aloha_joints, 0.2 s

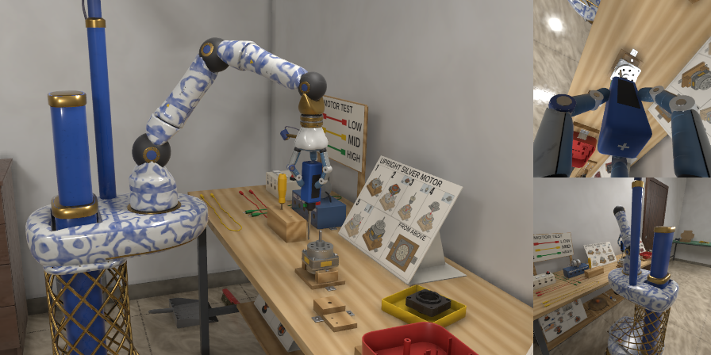R joints 10 30 -45 88 23 72 -56, 424 -318 279, 1 1 -100, 100 -4 1, 41, tips 0 -26 145, 25 18 146, -28 8 145. Torso joints 544. Base. Camera -202 -1609 656, 35 90 -25, 93 -36 0
[0.174, 0.529, -0.789, 1.532, 0.406, 1.249, -0.985, 0.29, 0.000, -0.026, 0.145, 0.025, 0.018, 0.146, -0.028, 0.008, 0.145, 0.544, 0.000, 0.000, 0.000]

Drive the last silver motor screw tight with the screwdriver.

[0.284, 0.654, -0.765, 1.326, 0.464, 1.341, -1.008, 0.19, 0.001, -0.008, 0.138, 0.002, -0.001, 0.133, -0.005, 0.005, 0.136, 0.544, 0.000, 0.000, 0.000]
